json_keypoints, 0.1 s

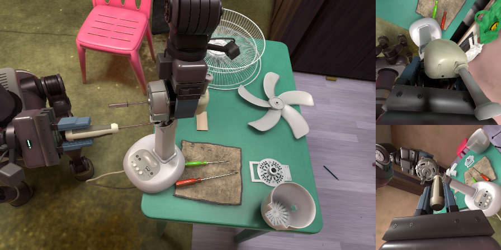R 520 328 1027, 21 98 -4, 62 -17 -76, 25. L 531 517 1054, 20 -14 -97, 96 -19 22, 74. Camera 788 368 1447, -42 30 -86, 43 90 10
{"right": {"points": [495.2, 210.3, 1032.1, 506.2, 331.3, 1044.3, 534.3, 323.8, 1010.0]}, "left": {"points": [507.5, 534.4, 1169.9, 576.4, 508.3, 1064.1, 486.2, 526.0, 1043.0]}}

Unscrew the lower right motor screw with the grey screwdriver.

{"right": {"points": [494.8, 215.5, 1033.3, 513.7, 334.5, 1035.7, 526.3, 331.1, 1020.6]}, "left": {"points": [507.7, 532.9, 1171.6, 571.2, 505.1, 1064.9, 489.9, 521.4, 1046.1]}}
